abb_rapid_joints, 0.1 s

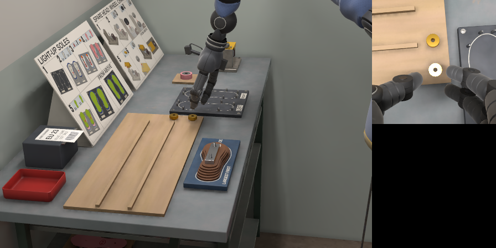R joints 136 71 -132 136 -80 -8 -91, 576 -456 82, 29 -12 -95, -46 -89 -2, 33, tips 0 -28 176, 15 27 178, -15 27 178. Torso joints 596. Camera 870 1295 789, -13 -90 -41, -99 16 -3
MoveAbsJ [136.0,70.8,-132.4,136.4,-79.7,-7.6,-91.1], vmax, fine, tool0;
g_MoveTo 32.7;
Set_thumb [0.0,-28.2,176.4];
Set_index [15.2,27.0,178.1];
Set_middle [-15.2,26.9,178.0];
Set_torso [595.6];

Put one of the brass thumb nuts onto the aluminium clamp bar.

MoveAbsJ [135.8,70.7,-132.4,136.1,-79.6,-7.3,-91.2], vmax, fine, tool0;
Set_thumb [0.0,-28.5,176.2];
Set_index [15.2,26.9,178.2];
Set_middle [-15.2,26.8,178.1];
